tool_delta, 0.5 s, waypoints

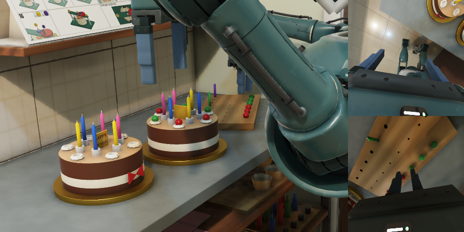R 195 348 1533, -5 100 5, 75 1 66, 24. L -22 139 787, 0 100 0, 39 0 92, 110. Base. Camera 427, -2 27 96, 100 6 0

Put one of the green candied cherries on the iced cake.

R497517511499500500500 L500500500 B500500500
